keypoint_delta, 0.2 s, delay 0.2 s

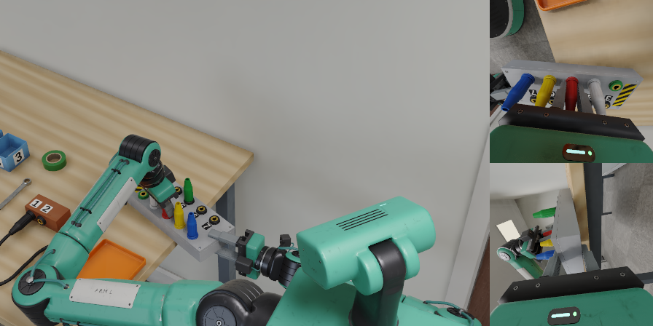R -76 1416 1274, -90 1 44, 1 100 0, 40. L -189 1372 1342, 21 97 15, -61 1 80, 21. Camera 1438, 0 68 74, 100 0 0

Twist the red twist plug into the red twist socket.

R501500500500507500499487500 L500497499494500512508500491
